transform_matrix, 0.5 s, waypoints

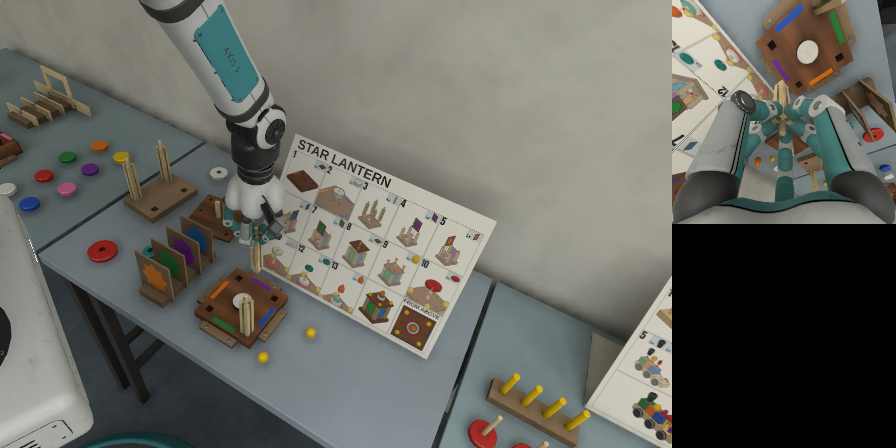R 488 149 148, -1 2 -100, -41 91 2, 11, tips 0 -16 143, 13 -3 142, 6 10 142, -5 11 141, -13 -3 142. Base. Camera 214 -346 755, 50 51 -70, 79 -59 13
matrix: -0.911 -0.412 -0.006 0.488 -0.412 0.911 0.015 0.149 -0.001 0.016 -1.000 0.148; gripper: 0.011; thumb: 0.000 -0.016 0.143; index: 0.013 -0.003 0.142; middle: 0.006 0.010 0.142; ring: -0.005 0.011 0.141; little: -0.013 -0.003 0.142
base: 0.000 0.000 0.000

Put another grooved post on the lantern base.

matrix: -0.910 -0.414 -0.006 0.494 -0.414 0.910 0.009 0.082 0.002 0.011 -1.000 0.132; gripper: 0.026; thumb: 0.000 0.014 0.119; index: -0.026 0.008 0.101; middle: -0.011 -0.023 0.107; ring: 0.009 -0.021 0.110; little: 0.026 0.004 0.102
